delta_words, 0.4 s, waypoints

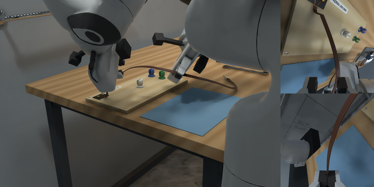R 92 245 778, -43 48 -77, -30 72 62, 1. L -62 222 775, 35 76 55, 10 -61 79, 26. Camera 341, -1 36 93, 100 4 0

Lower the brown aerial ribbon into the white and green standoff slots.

R right 25 up 12 away 71 tipaway 22 ccw 13 tipright 3 close 1 L right 3 up 23 away 21 tipnear 12 ccw 18 tipright 8
